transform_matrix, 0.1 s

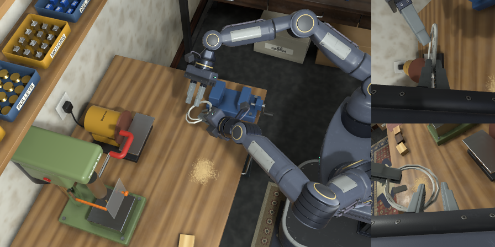R 659 70 207, 8 81 -58, 92 -28 -26, 27. L 601 131 220, 76 -37 -53, -52 12 -84, 5. Camera 312 827 1444, 24 -46 -86, -94 -33 -8
right matrix: 0.375 0.924 0.080 0.659 0.518 -0.280 0.808 0.070 0.769 -0.261 -0.584 0.207; gripper: 0.027
left matrix: -0.377 -0.523 0.765 0.601 -0.921 0.118 -0.372 0.131 0.104 -0.844 -0.526 0.220; gripper: 0.005

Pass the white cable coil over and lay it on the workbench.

right matrix: 0.374 0.924 0.083 0.660 0.521 -0.283 0.805 0.083 0.767 -0.258 -0.587 0.199
left matrix: -0.377 -0.523 0.765 0.601 -0.920 0.118 -0.373 0.131 0.104 -0.844 -0.525 0.220; gripper: 0.000
